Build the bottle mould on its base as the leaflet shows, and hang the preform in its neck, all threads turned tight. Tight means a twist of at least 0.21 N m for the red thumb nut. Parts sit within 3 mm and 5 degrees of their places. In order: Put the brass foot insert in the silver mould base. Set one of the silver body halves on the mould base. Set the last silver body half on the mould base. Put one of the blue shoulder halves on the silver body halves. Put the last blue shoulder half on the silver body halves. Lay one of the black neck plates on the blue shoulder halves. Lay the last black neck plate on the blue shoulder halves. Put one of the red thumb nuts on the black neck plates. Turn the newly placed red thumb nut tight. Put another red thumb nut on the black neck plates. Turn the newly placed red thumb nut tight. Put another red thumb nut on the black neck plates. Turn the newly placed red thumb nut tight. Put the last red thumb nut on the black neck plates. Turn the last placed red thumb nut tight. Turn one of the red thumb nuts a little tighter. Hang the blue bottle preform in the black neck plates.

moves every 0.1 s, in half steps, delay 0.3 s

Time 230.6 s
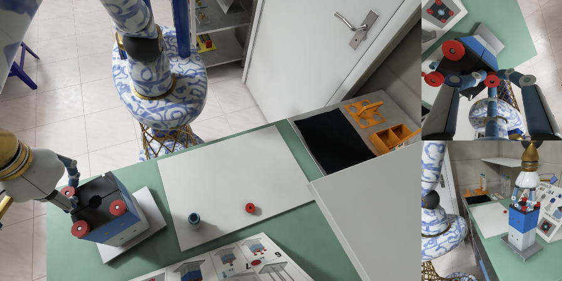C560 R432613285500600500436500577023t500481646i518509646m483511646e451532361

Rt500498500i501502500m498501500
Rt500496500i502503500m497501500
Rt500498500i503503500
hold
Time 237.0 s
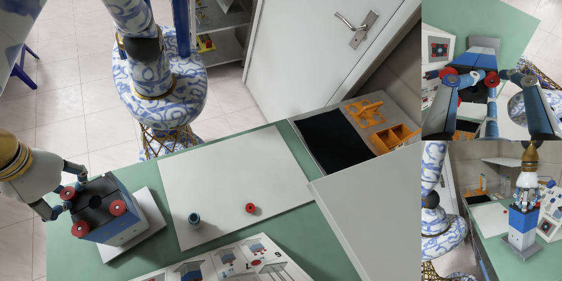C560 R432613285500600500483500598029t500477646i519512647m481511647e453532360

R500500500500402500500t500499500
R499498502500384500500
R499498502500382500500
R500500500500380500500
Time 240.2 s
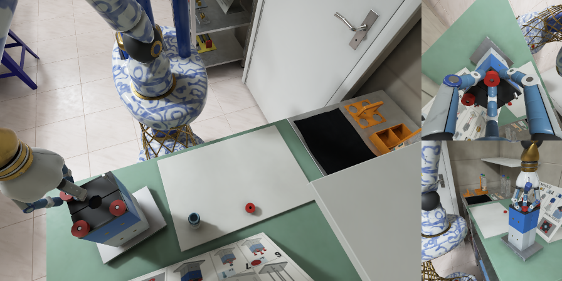C560 R432613285500600500577500563026t500479647i520511646m484511646e438532363

R500498500501618498500i480487488
R500498500500620500500i481487488m519485487
R499498502500620500500
R499498502500620500500
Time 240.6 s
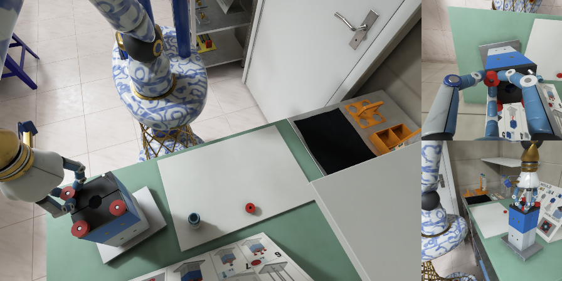C560 R432613285500600500600500490022t500480646i516510645m485510645e440532363

R500498500500620500500
R502498501501618498500i481486488m518484487
R502498501501618498500
R502498501500620500500
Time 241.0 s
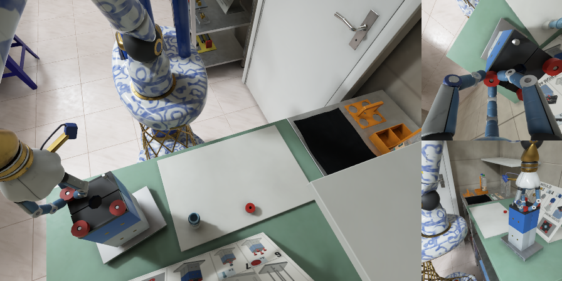C560 R431613285500600500544500410022t500480646i516510645m485510645e443532362

R502498501500620500500
R502498501500618500500
R503498499500618500500
R503498499500620500500
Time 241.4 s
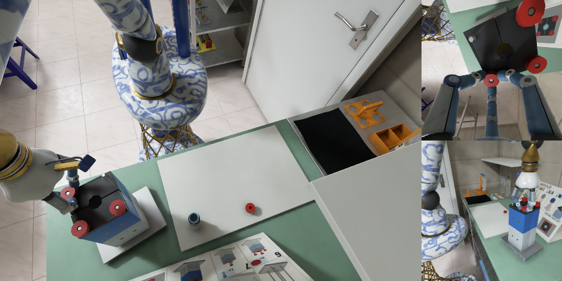C560 R431613285500600500458500409022t500480646i516510645m485510645e446532362

R503498499500620500500i482485488m518483487
R503498499500620500500e506500501
R503498497499620502500
R502500496499620502500i480488488m516481487
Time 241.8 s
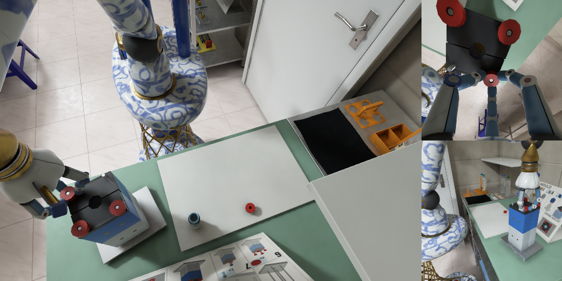C560 R431613285500600500403500476022t500480646i516510645m485510645e448532361

R502500495498620499500m514479487
R499498493498620499500i476492488m512478488
R496498494499610502500i474493487
R499500497500568500500i475498488m513477487
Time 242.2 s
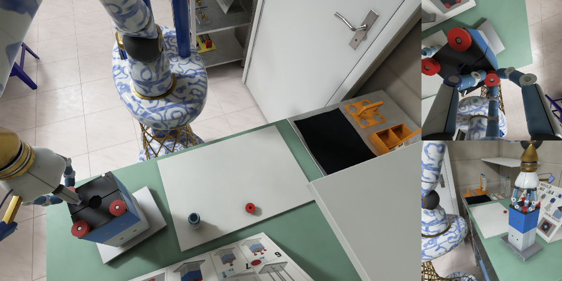C560 R432613286500600501420500561023t500480646i520506645m488512645e451532361

Rt500518491i475503490m511473487
Ri474506490m509470487
hold
Rt500512495i482501493m510480491
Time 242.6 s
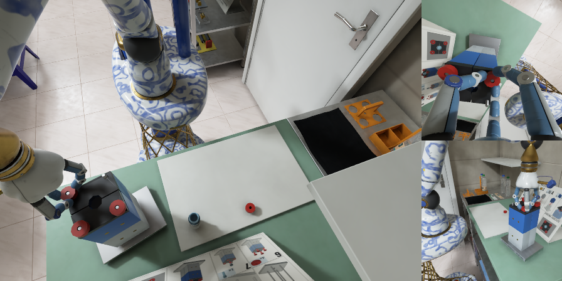C560 R432613285500600500480500598022t500482645i520499644m489515644e453532360

R498498499t500503498i495501498m503494498
Rt500499500i501500500m499500500
Rt500499500i501501500m498500500
Rt500498500i501501500m498500500
Rt500498500i502502500m498500500
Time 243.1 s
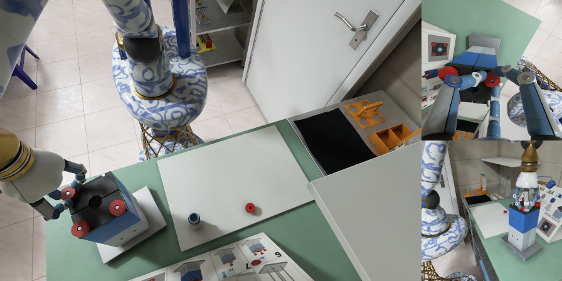C560 R432613285501600500481500598023t500481645i521499645m489516645e453532360

Rt500493500i505506501m492500501
Rt500491500i505510501m489502501
Rt500493500i503511501m488498501
Rt500497501i501509501
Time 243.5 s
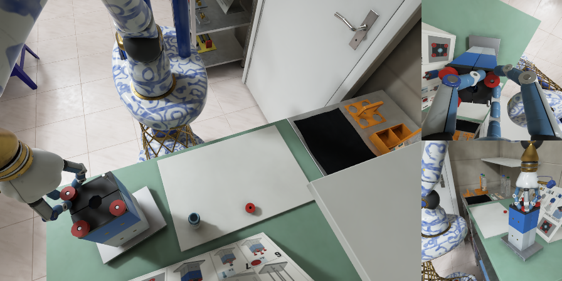C560 R432613285500600500482500598028t500478646i523500645m487518645e453532360

Rt500499501i500506501m496497501
hold
hold
Ri500501500
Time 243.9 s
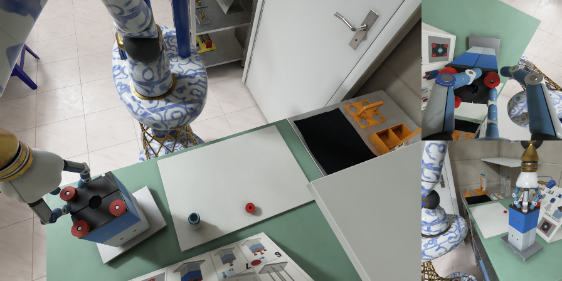C560 R432613285500600500482500598042t500471646i526511646m476517646e453532360

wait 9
R499500502
hold
hold
R500496500
R502478501
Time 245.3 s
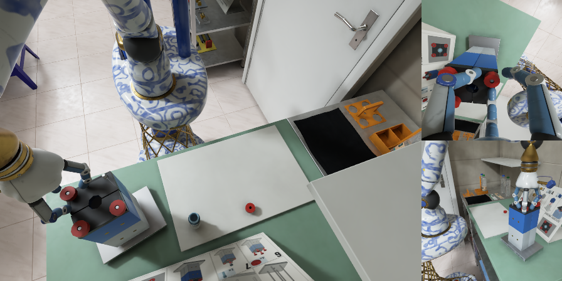C560 R432613285500600500482500598044t500470647i526515646m474515647e453532360

R510462502496494500500
R546456505479470497500
R583460510467444496500
R609478515465428500500
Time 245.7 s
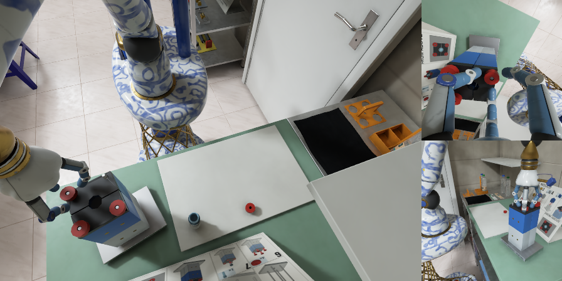C560 R432610285500600499482501598044t500470647i526515646m474515647e453532361

R621500514469420506500
R627516510475418513500
R626526512479418517500
R623534513485422520500
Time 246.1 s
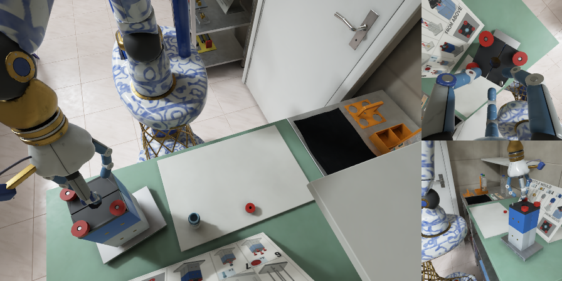C560 R451604286506597478442521579044t500470647i526515646m474515647e454526376

R620538511488424523500
R620544509492424523500
R619548508495424522500
R616556509497426521500
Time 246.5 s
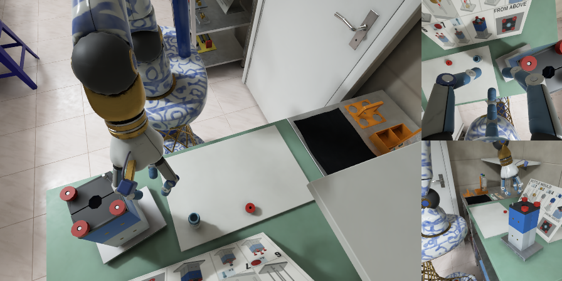C560 R474609288508595470408519535044t500470647i526515646m474515647e456525383

R612560510500428520500
R610566509501430518500
R603574508503434514500
R595584507504438511500e542538429
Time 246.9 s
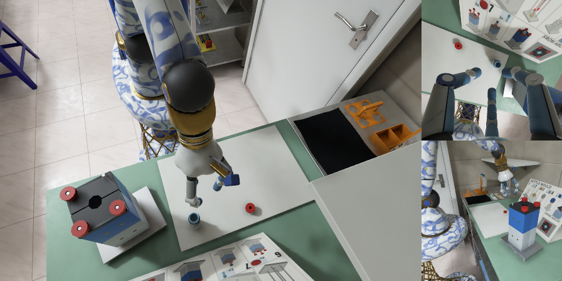C560 R503621290509595471404500473044t500470647i526515646m474515647e463527375

R585590505503442508500e540544428
R568598504503454503500e538548434
R551598503502466501500
R528580501503480499500
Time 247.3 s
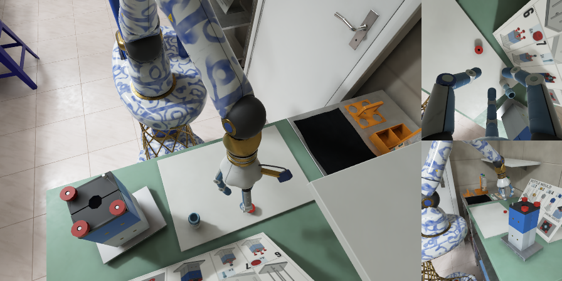C560 R525638292510597478429492430044t500470647i526515646m474515647e473534361

R511556500501492498500
R500528500
hold
hold
